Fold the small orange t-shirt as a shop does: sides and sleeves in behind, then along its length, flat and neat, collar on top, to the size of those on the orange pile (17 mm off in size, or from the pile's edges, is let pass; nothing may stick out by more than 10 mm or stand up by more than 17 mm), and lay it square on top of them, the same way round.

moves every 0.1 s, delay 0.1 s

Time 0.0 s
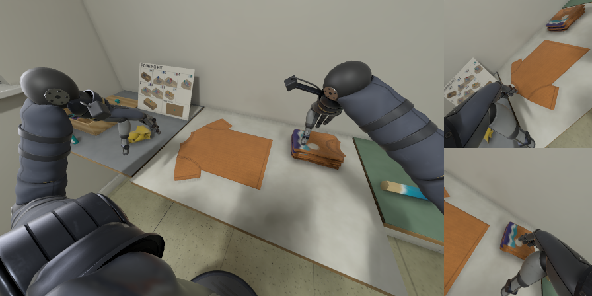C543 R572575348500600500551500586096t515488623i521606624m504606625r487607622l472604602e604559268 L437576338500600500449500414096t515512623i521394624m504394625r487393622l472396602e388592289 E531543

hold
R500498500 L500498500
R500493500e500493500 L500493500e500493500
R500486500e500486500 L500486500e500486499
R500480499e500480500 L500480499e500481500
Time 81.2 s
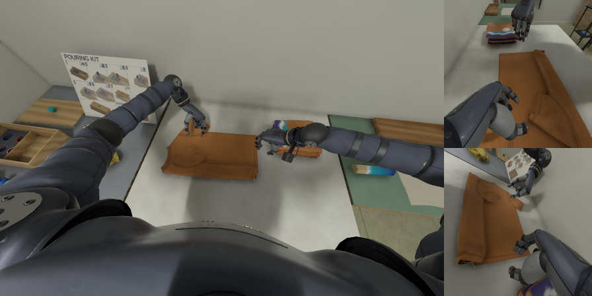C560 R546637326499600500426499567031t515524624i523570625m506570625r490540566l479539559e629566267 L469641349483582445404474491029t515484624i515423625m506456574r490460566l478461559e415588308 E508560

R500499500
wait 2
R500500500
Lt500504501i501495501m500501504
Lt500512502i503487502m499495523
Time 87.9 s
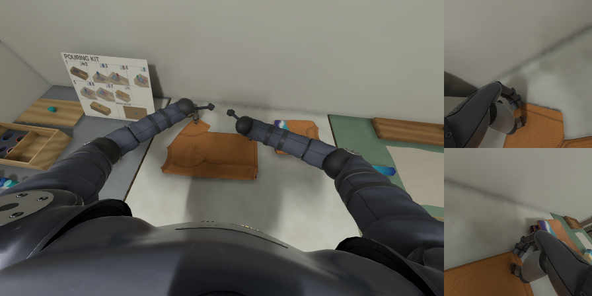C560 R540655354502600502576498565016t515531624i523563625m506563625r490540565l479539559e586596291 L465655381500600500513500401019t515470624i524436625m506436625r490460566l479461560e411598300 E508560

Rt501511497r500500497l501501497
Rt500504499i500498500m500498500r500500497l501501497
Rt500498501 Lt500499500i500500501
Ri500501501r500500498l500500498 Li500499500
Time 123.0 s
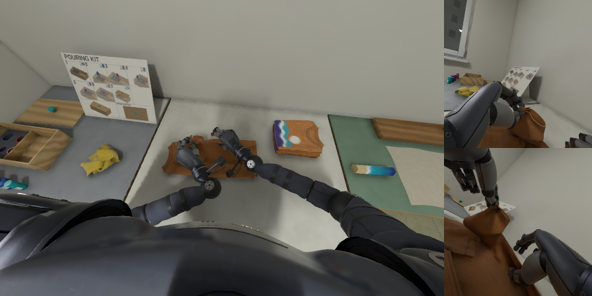C560 R494649347449565557457424548037t515521624i523573625m506573625r490540566l479539559e593614264 L467631331491543590584551484000t517456622i524443625m506445624r490457556l478458551e421627249 E508560

R503501500500502500500
R505501499500503500500t500505499i500497499m500497499r500500499
R508501499500504500500t500502500i500497500m500497500r499500500
R512502499500506500500t500504500i500498500m500498500r500500499
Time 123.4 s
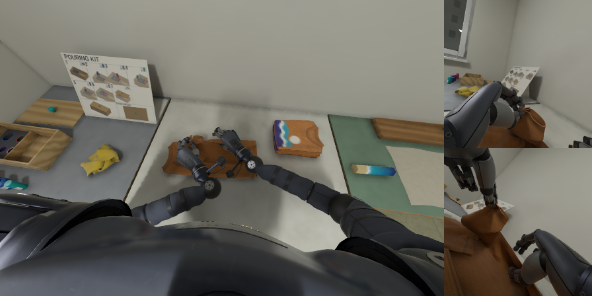C560 R496649347451565559459424550033t515523624i523571625m506571625r490540566l479539559e593615263 L467631331491543590584551484000t517456622i524443625m506445624r490457556l478458551e421627249 E508560

R514501499501507500500t500501501i500498501m500498501r499500500
R514501499500507500500t500504500i500498500m500498500r500500499
R515501499500507500500t500501500m500498500r500500501
R516501499500508500500
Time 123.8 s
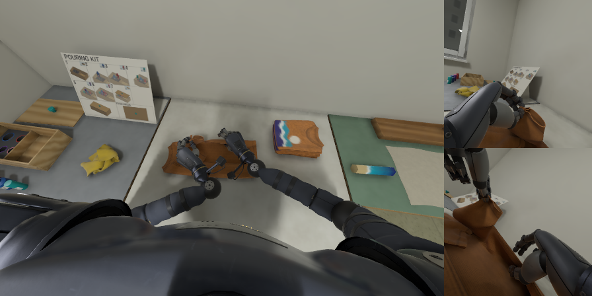C560 R504650347458564564465424554027t515526624i523568625m506569625r490540566l479539559e595617257 L467631331491543590584551484000t517456622i524443625m506445624r490457556l478458551e421627249 E508560

R517501499500508500500
R517501498500507500500t500505499i500497499m500498499r500500499
R518501498500507500500t500502500i500498500m500498500r500500499
R519501498500508500500t500504500m500498500
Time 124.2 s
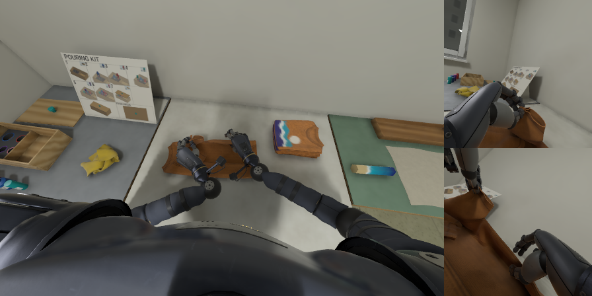C560 R512650346466565568472424558022t515529624i523566625m506567625r490540566l479539559e597617252 L467631331491543590584552484000t517456622i524443625m506445624r490457556l478458551e421627249 E508560

R519501498501507500500t500500501i500499501m500498501
R516502498500506500500t500502500i500499500m500499500e506499494
R514501499500505500500t500508498i500496499m500496499r500501498l500501498e505498496
R510501499500504500500t500503499i500498499m500498499r500500501l500500501e503499496
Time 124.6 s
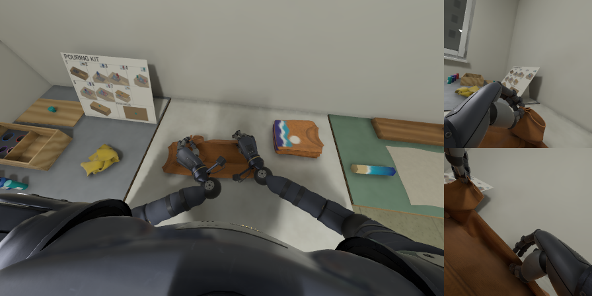C560 R519650346472564571477424560020t515530624i523565625m506565625r490540566l479539559e599617249 L467631331491543590584552484000t517456622i524443625m506445624r490457556l478458551e421626249 E508560

R506501499t500506498i500496499m500496499r500500499l500500499
R502500499500501500500t500496501i500500501m500501501r500500501l500500501
Rm500501501
R500500500r500500501
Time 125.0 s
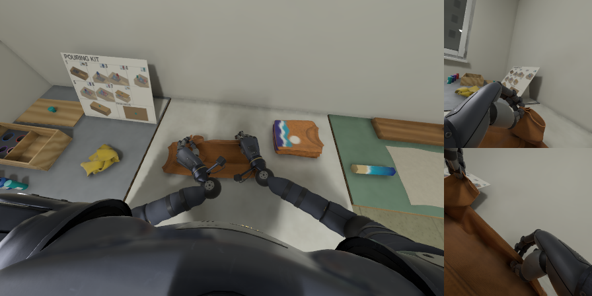C560 R521651346474564572479423561014t515534623i523563625m506563625r490540565l478539559e600617248 L467631331491543590584552484000t517456622i524443625m506445624r490457556l478458551e421627249 E508560

hold
Rl501500501
hold
Rm500499500
R502500500500501500500
R505500499500502500500i500499500
R509500499500503500500t500501500
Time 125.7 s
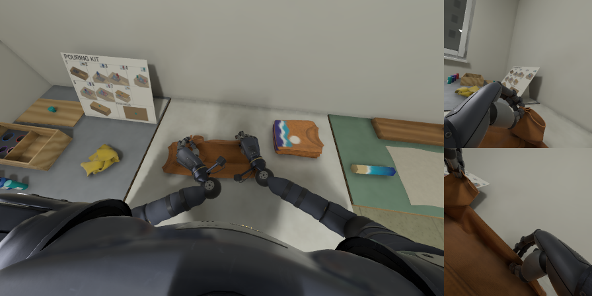C560 R522651346475564572479423561017t515530624i523563626m506563625r490540566l479539560e600617248 L467631331491543590584551484000t517456622i524443625m506445624r490457556l478458551e421627249 E508560

R512500499500505500500m500499500
R513500499500505500500t500504499i500497499m500497499r500500499l500500499
R513500498500505500500t500501500i500499500m500499500r499500500l500500499
R512500498500506500500t500503499i500497499m500498499r500500499
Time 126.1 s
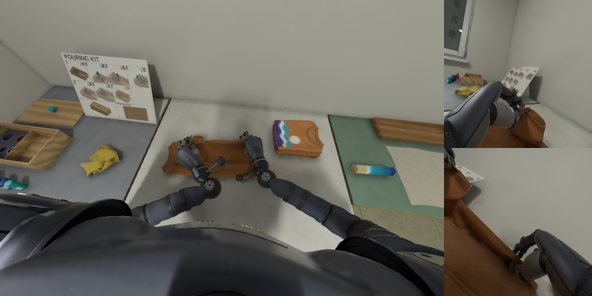C560 R527651345480564574484424562013t515532624i523561625m506561625r490540566l479539559e601617246 L467631331491543590584551484000t517456622i524443625m506445624r490457556l478458551e421627249 E508560

R512500499500506500500t500500501i501500500m500500501r500500501l500500501
R510500499500504500500t500502500i500498500m500498500r501500500l500500501
R507500499500502500500t499500501
Rt500502499
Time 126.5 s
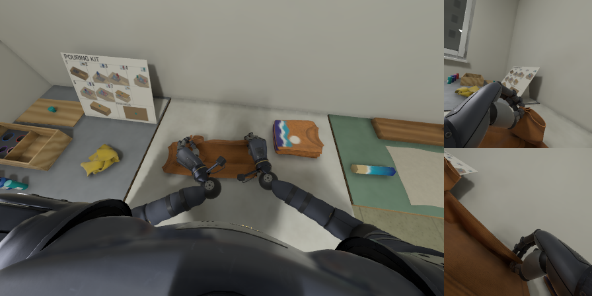C560 R532651345485565575488424563011t515534624i524560625m506560625r490540566l479539560e602617243 L467631331491543590584551484000t517456622i524443625m506445624r490457556l478458551e421627249 E508560

R501501499500501499500t500508498i499496499m500496499r499500498l500500498
Rt500501500i500499500m500499500r499500500l501500500
R500501499t500505499i500498499m500498499r500500499l500500499
Rt500498501i501500500m500501500r500500501l500500501
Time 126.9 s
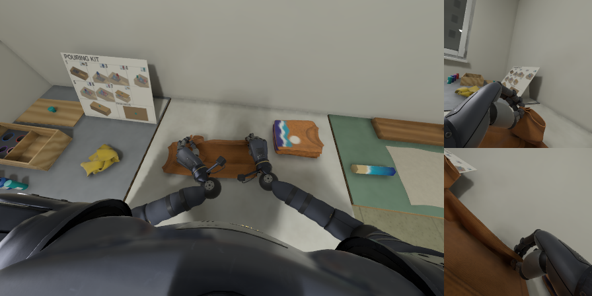C560 R533651344486565575488424564005t515537623i523557625m506557625r490540565l479539559e602617242 L467631331491543590584551484000t517456622i524443625m506445624r490457556l478458551e421627249 E508560

R500501499t500503499i500498499m500497499l500500499
Rt501509497i499496499m500495498r500500497l500500497
R500501498t501514495i499493498m499493497l501500497
Rt501511496
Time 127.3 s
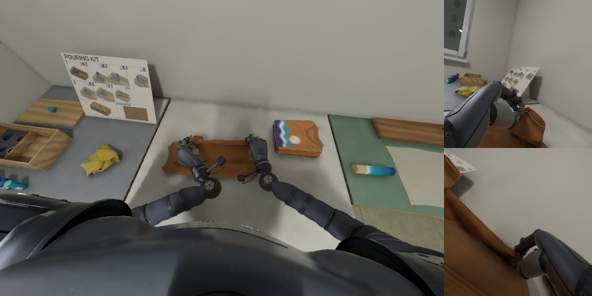C560 R533652344486565575488424564000t516541622i523555624m506554623r490540564l478539557e602617242 L467631331491543590584552484000t517456622i524443625m506445624r490457556l478458551e421627249 E508560

Rt501510496m500495498r500500497l501501498
Rl501501498
Rt501510496r500500497l500501498
Ri498494498r500500497l500500498
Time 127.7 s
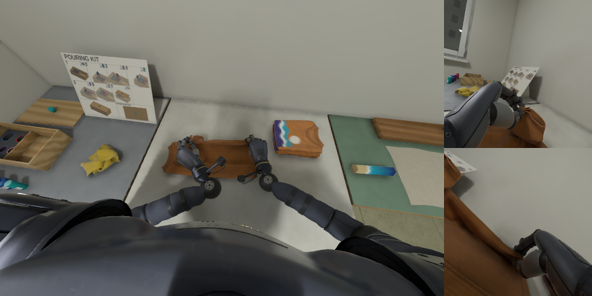C560 R533652344486565575488424564000t516543622i524554624m506553623r490540561l479540555e602617242 L467631331491543590584552484000t517456622i524443625m506445624r490457556l478458551e421627249 E508560

Rl500500498
Rm499495498r500501498l500501498
Rl500501498
Rr500501499
Rr499501499l500501499
hold
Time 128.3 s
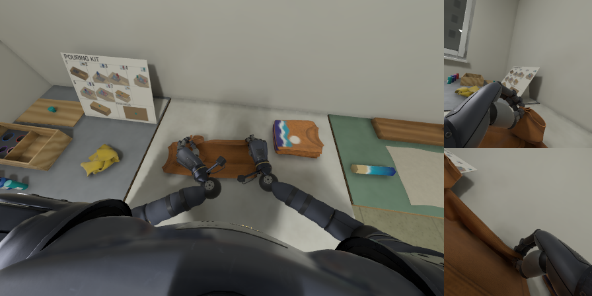C560 R533652344486565575488424564000t515542622i523554624m506553623r490541557l478542551e602617242 L467631331491543590584551484000t517456622i524443625m506445624r490457556l478458551e421627249 E508560

Rr499501499
Rr500501499
hold
Rr500501499
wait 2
R500498499 L500501498e500500495
R500496498 L500502496e502501490
R500494496 L499504492501500500500e502501486
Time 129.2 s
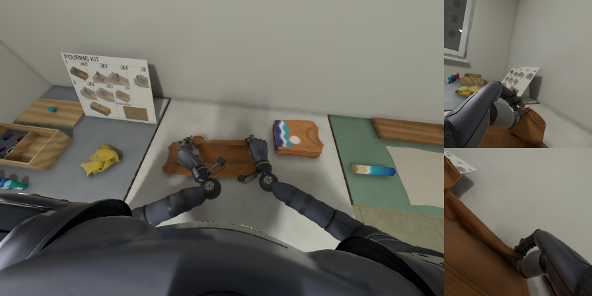C560 R533651343486565575488424564000t515542622i523554624m506553623r490543556l478542551e602617242 L467632330491543590584551484000t517456622i524443625m506445624r490457556l478458551e421627248 E508560

R500493495 L499505490e501501485
R500493494 L499507489501500500500e501501484
R499494492 L499508489e501500484
R499495492 L499508489e501500485
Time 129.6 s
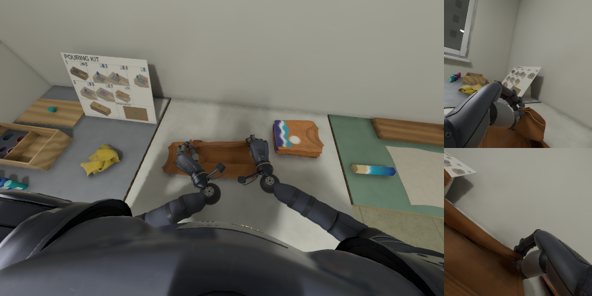C560 R533648340487565575488424564000t515542622i523554624m506553623r490543556l478542551e604616240 L467635326491542590584552484000t517456622i524443625m506445624r490457556l478458551e422627240 E508560

R499496492 L499509489e501500486
R499498491 L499509490e500499489
R499500490 L499509491e499499492
R499502489 L500510493
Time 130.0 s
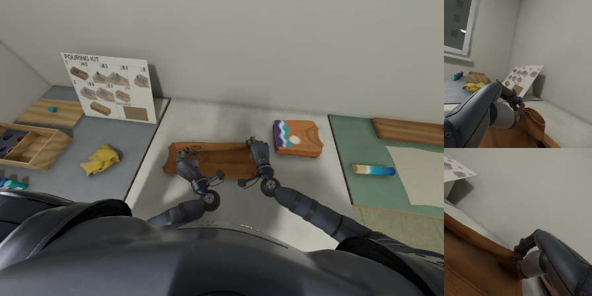C560 R533647337487565575488424564000t515542622i523554624m506553623r490543556l478542551e605616238 L467639321491542590584552485000t517456622i524443625m506445624r490457556l478458551e423627236 E508560

R499502489 L500510493
R499503490 L499509494
R499505490 L499509495
R499504492 L500507497
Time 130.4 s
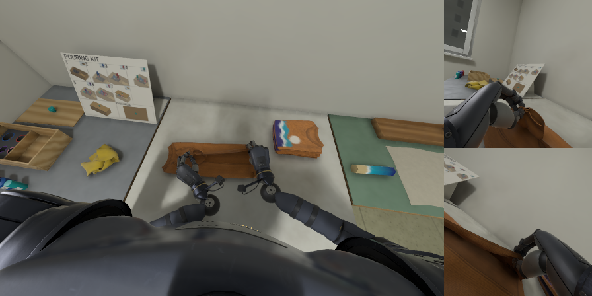C560 R532648332486565575488424564000t515542622i523554624m506553623r490543556l478542551e605616235 L466642319491542590584552485000t517456622i524443625m506445624r490457556l478458551e423627234 E508560

R500503495 L500504498
hold
hold
hold
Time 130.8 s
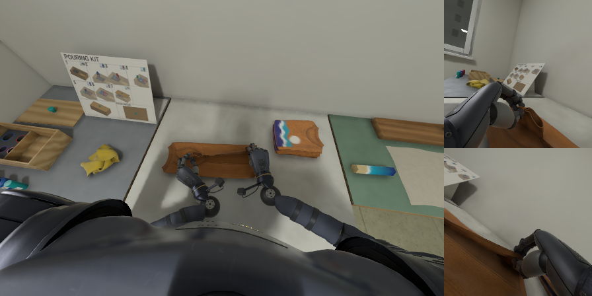C560 R532649331486565575488424564000t515542622i523554624m506553623r490543556l478542551e605616234 L466644318491542590584552485000t517456622i524443625m506445624r490457556l478458551e423627233 E508560

hold
R500500499 L500501500
R500501497 L500503499
R499502495 L500506498
R499503493 L499508496
R499503493e502498499 L499508496
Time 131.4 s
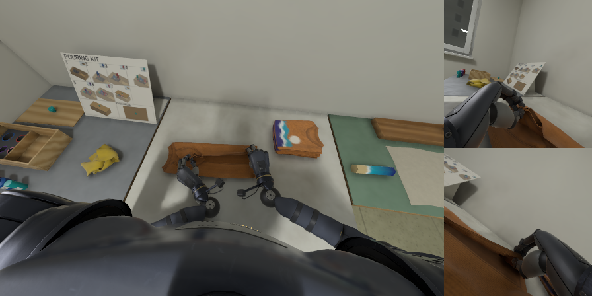C560 R532650328486565575488424564000t515542622i523554624m506553623r490543556l478542551e605616232 L466646317491542590584552485000t517456622i524443625m506445624r490457556l478458551e423627233 E508560

R500503493 L499508497
R500502495 L500506498
R499502497 L500504498
hold
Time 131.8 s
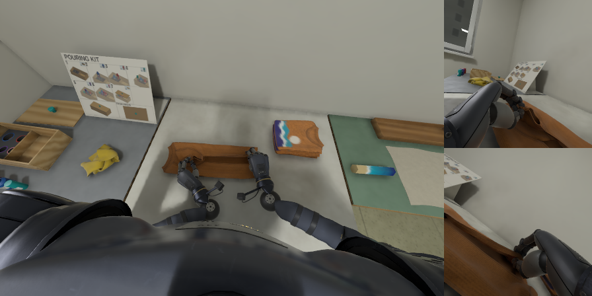C560 R532651326487565575488424564000t515542622i523554624m506553623r490543556l478542551e606616232 L466649316491542590584552485000t517456622i524443625m506445624r490457556l478458551e423627232 E508560

R500500499
L500500500
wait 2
R500499501
Rt501509497i499495498m500496499 Lt500493497i498506498m500503498r500502502l500501501
R499498501t501505498i500497499m500499499r500499502l500499501 L500500499t499504501i499501499m500498500r500500505l501501503
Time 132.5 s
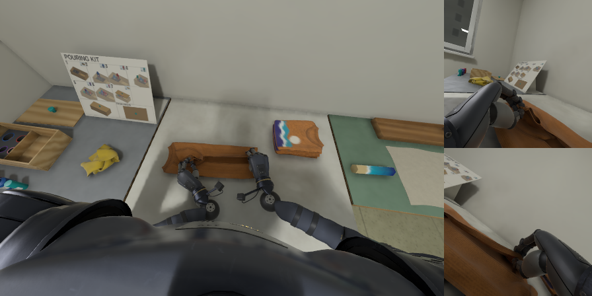C560 R532651326487565575488424564000t515542622i523554624m506553623r490543556l478542551e606616232 L466649316491542590584552485000t517456622i524443625m506445624r490457556l478458551e423627232 E508560

R499498500499500500500t500497501i500502500m501504501r500498507l501499503 L499500498t498511502i500497500m500494501r500502506l501502507
R499497500498500500500t500492502i500505501m501507502r500498506l501498507 L498500497t498514502i500494500m500492501l501502507
R499497498498500500500t499490502i500507501m501508502l500498504 L498499495t499512501m500494501r500501502
R499496497498500500500t500491502i500506501m500507501r500500502l500499502 L498498493t500508500i500494500m500494500r500500502
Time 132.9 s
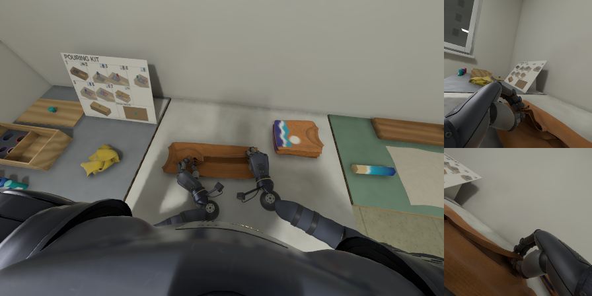C560 R531650326486566574488425565004t515538624i523557625m507558625r490540562l479540556e606615232 L466649315491542590584552485013t515467624i524439625m506439625r490459562l479461558e422626231 E508560

R500495495497500500500t500495500r500500502l500500502 L498498492r500500502l500500501
R499494494497500499500t500496500i500503500m500503500r500500502 L497498491t500504500i500495500m500495500r500500502
R499493493498500499500m500502500r500500502 L497497490t500504500m500496500r500500502e496497489
R499492492498500499500t500496500i500504500m500503500r500500502l500500501 L497495489t500505500i500495500m500495500e497497488
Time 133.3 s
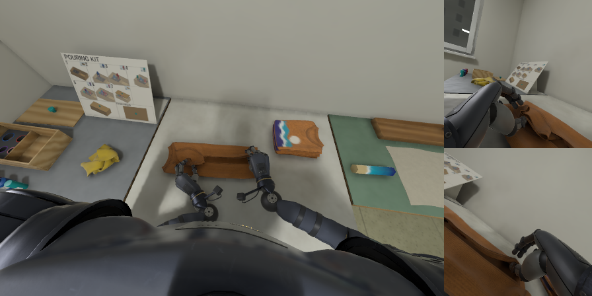C560 R531648324487569571488427568016t515531624i523562626m506563626r490540564l478540558e607615231 L465649312491542590584552485024t515473624i524434625m506434625r490459564l479461559e421625229 E508560

R499491491497500500500m500503500r500500502 L498494489i500496500m500496500r500501501
R499489491497500500500t500496500i500504500m500504500 L498493489t500505500i500495500m500495500r500501501
R499488492498500499500t500497500i500503500l501499501 L497493488e497496487
R499488492498500499500t500496500i500504500m500504500 L498492489e497495486
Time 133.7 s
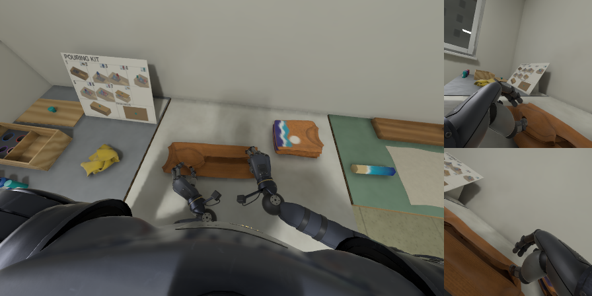C560 R531644320487571569487430570024t515527624i523566626m507567626r490540566l478540559e609613229 L464646307491542590584552484034t515478624i524428625m506428625r490460566l479461559e420624225 E508560

R499488492498500500500 L499491490
R499489494498500500500t500496500i500503500m500504500 L499491493
R499490496i500503500 L499494495
R500492498499500500500t500496500i500504500m500503500 L499496497
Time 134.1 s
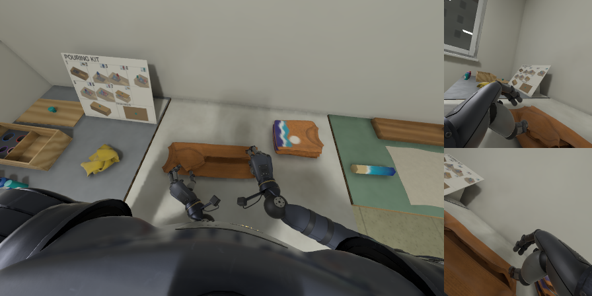C560 R530639317488574567487432572032t515523624i523570626m507571626r490540566l479539560e611612229 L463642303491542590584552484039t514480624i524426625m506426625r490460566l479461559e418622221 E508560

R500495499 L499497498
hold
hold
hold
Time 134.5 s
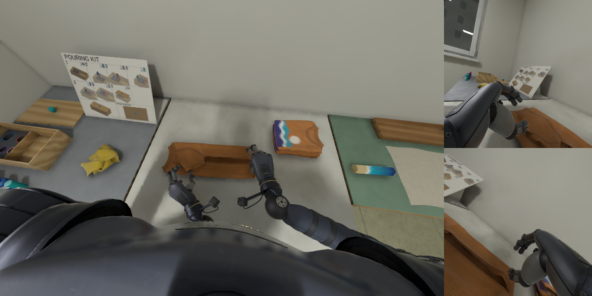C560 R530637316488574566487433573039t515520624i523574626m507574626r490540566l479539560e611612229 L463641302491542590584552485039t514480624i524426625m506426625r490460566l479461559e418622220 E508560

R501500499500498500500
R502500498499496499500
R505499496498493499500
R507499494498489498500
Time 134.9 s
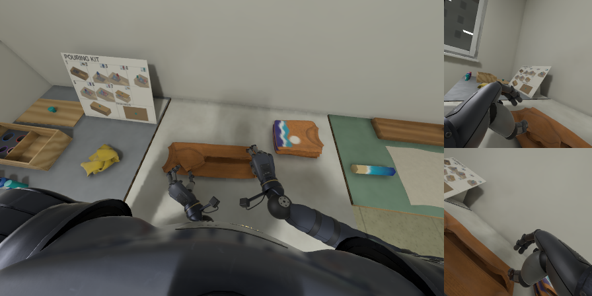C560 R531637316486575565483434573039t515520624i523574626m507574626r490540566l479539560e613610229 L463641302491542590584552485039t514480624i524426625m506426625r490460566l479461559e418622220 E508560

R508500493498486498500
R508501491497484498500
R508501492496484498500
R508501492496484497500
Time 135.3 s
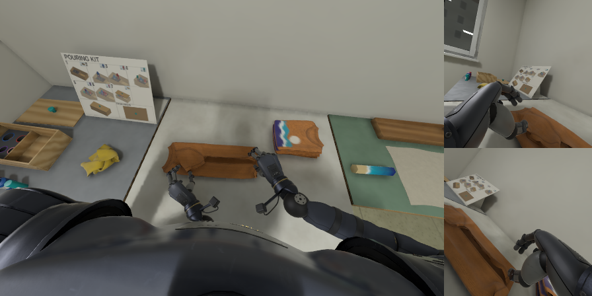C560 R534637312475578557465438570039t515520624i523574626m507574626r490540566l479539560e623600229 L463641302491542590584552485039t514480624i524426625m506426625r490460566l479461559e418622220 E508560

R508501493497484497500
R507502493497484498500
R507503493496484498500
R507503494496484498500
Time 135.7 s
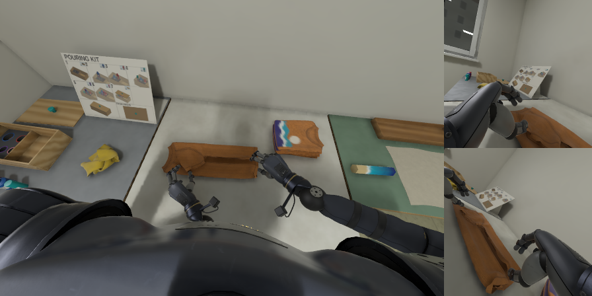C560 R537638308466582546446443562039t515520624i523574626m507574626r490540566l479539560e630589231 L463641302491542590584552485039t514480624i524426625m506426625r490460566l479461559e418622220 E508560

R507504494497484498500
R506505494497484497500
R505505495497484497500
R506505496496484498500
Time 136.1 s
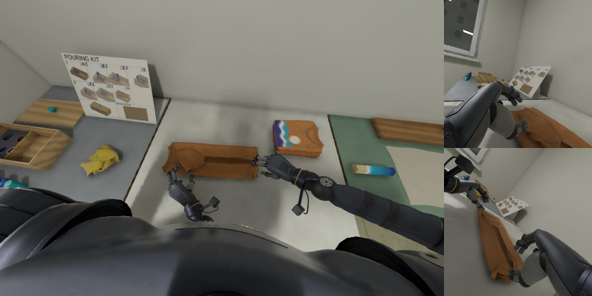C560 R540640305459586531428449547039t515520624i523574626m507574626r490540566l479539560e634579235 L463641302491542590584552485039t514480624i524426625m506426625r490460566l479461559e418622220 E508560

R505506496496486498500
R504505497497488498500e500498508
R502504497498491499500e499501505
R501502498499495499500e500500504
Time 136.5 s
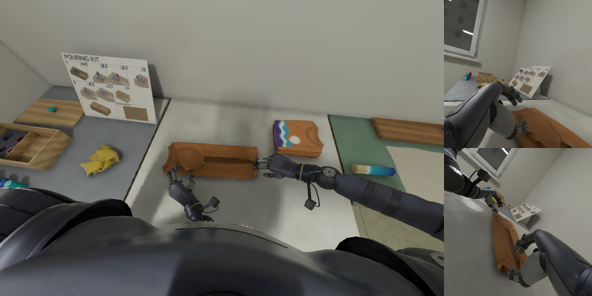C560 R541643303457588520420452536039t515520624i523574626m507574626r490540566l479539560e635578239 L463641302491542590584552485039t514480624i524426625m506426625r490460566l479461559e418622220 E508560

R501501500500498499500
R500500500500499500500
hold
R500500500
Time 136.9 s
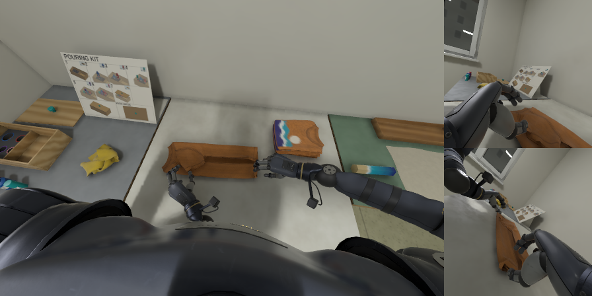C560 R541643303456588518419453534039t515520624i523574626m507574626r490540566l479539560e635577240 L463640302491542590584552485039t514480624i524426625m506426625r490460566l479461559e418622220 E508560

hold
R499501500500501499500
R498503500499502499500
R498506500499503498500
R497508499498504497500
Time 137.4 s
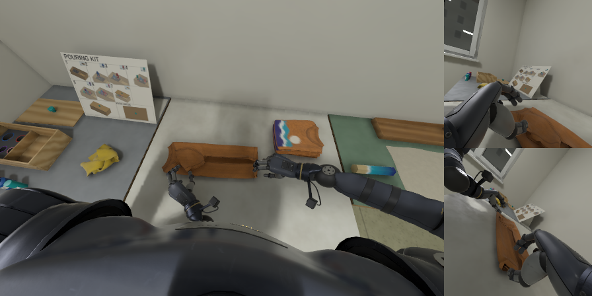C560 R541644303458589518419454536039t515520624i523574626m507574626r490540566l479539560e635577241 L463641302491542590584552485039t514480624i524426625m506426625r490460566l479461559e418622220 E508560

R496509499498504496500
R495510499498505496500
R494510500498505496500 L500500500
R496510500498505496500
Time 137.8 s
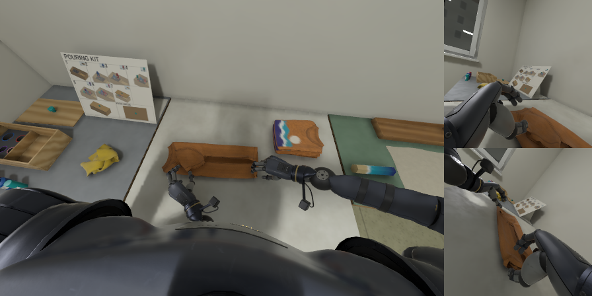C560 R540648302463591518419459542039t515520624i523574626m507574626r490540566l479539560e634575246 L463641302491542590584552485039t514480624i524426625m506426625r490460566l479461559e418622220 E508560

R498509500498505496500e494479536
R499509499498505496500e493481533
R500507499498503496500
R500505499
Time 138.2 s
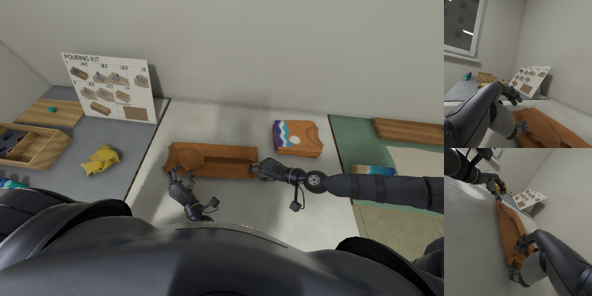C560 R538652302470594518420465549039t515520624i523574626m507574626r490540566l479539560e632567260 L463641301491542590584552485039t514480624i524426625m506426625r490460566l479461559e418622220 E508560

R498502501500501500500
R497501503501501501500
R495500503501500502500
R494500504501500502500
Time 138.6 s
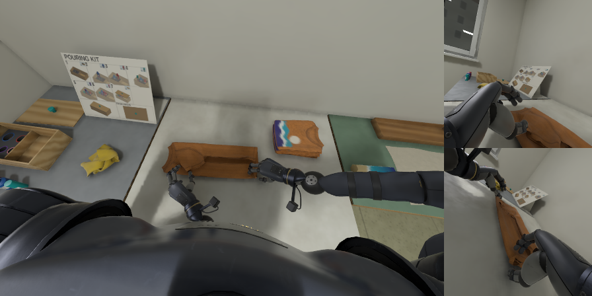C560 R538653303471594518421466551039t515520624i523574626m507574626r490540566l479539560e631567263 L463641302491542590584552485039t514480624i524426625m506426625r490460566l479461559e418622220 E508560

R495501504501500502500
R495500503502500503500
R496499501504500505500
R498499500505500507500e504525468
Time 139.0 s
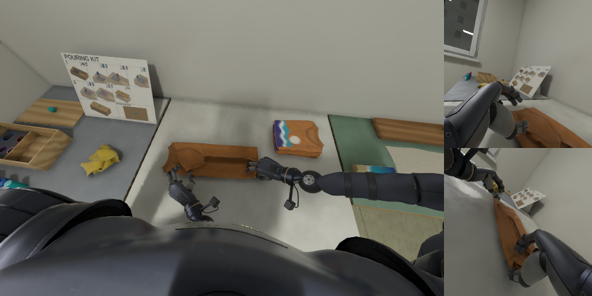C560 R536653304468593520422462550039t515520624i523574626m507574626r490540566l479539560e631570262 L463641302491542590584552485039t514480624i524426625m506426625r490460566l479461559e418622220 E508560

R502499500504500507500
R502500500504500506500
R500500500504500506500
R498499501505500507500
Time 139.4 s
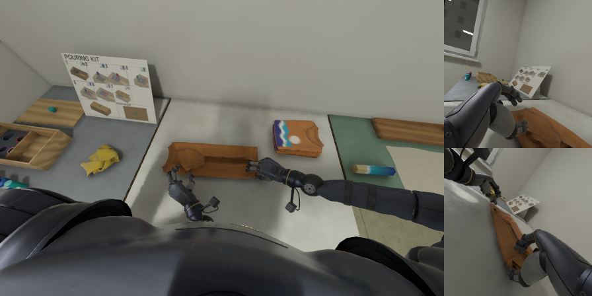C560 R535652305459588526426452547039t515520624i523574626m507574626r490540566l479539560e632578252 L463641302491542590584552485039t514480624i524426625m506426625r490460566l479461559e418622220 E508560

R497499501506500508500
R498499501506500509500
R499499500505500509500
R498499501505500508500
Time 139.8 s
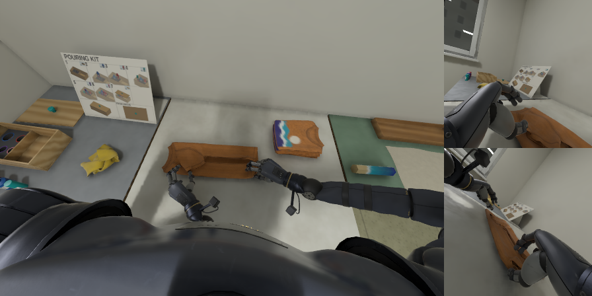C560 R534652305449580533433440543039t515520624i523574626m507574626r490540566l479539560e631577255 L463641301491542590584552485039t514480624i524426625m506426625r490460566l479461559e418622220 E508560

R497500502505500508500
R497500502505500508500
R498500502505500507500
R499500501503500504500
